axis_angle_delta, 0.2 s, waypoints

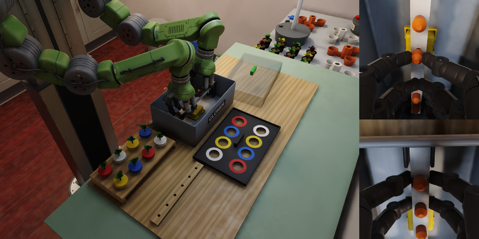R 430 114 87, 0 0 -100, -100 0 0, 13, tips 19 -13 146, 18 16 146, -18 16 146, -18 -13 146. L 432 215 117, -5 -22 -97, 100 0 -5, 7, tips 18 9 145, 18 -15 146, -18 -5 145, -18 4 144. Base. Camera 857 -464 774, -43 56 -71, 82 58 -3

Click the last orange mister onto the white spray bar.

right position: 0.0 0.0 -0.1; rotation: 0.88 -0.05 -0.48 0.2; gripper: 0.1; thumb: 0.0 3.5 -2.4; index: 0.0 -5.1 -4.1; middle: 0.0 -5.1 -4.1; ring: 0.0 4.9 -4.0
left position: 0.0 0.0 -0.6; rotation: 0.86 -0.49 0.17 0.1; gripper: 0.0; thumb: 0.0 -3.4 -2.4; index: 0.0 5.0 -4.0; middle: 0.0 4.4 -4.0; ring: 0.0 -4.4 -3.9
base: 0.0 0.0 0.0
